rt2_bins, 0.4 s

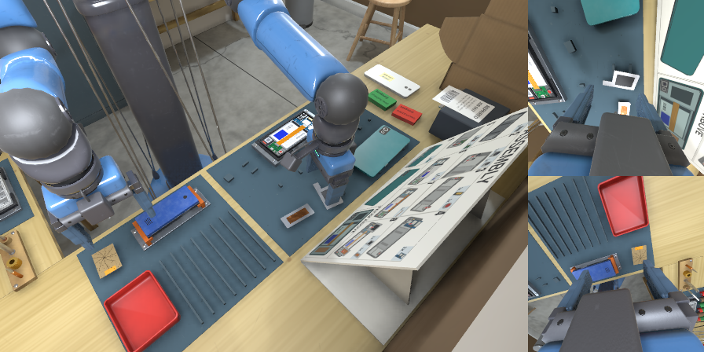R 448 -206 136, 0 0 -100, 0 -100 0, 94. L 533 166 51, -4 1 -100, 98 -21 -4, 78. Base. Camera 795 -123 581, -52 30 -80, 55 84 -4

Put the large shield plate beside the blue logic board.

0 128 128 128 128 128 128 0 132 126 116 128 128 126 45 128 128 128
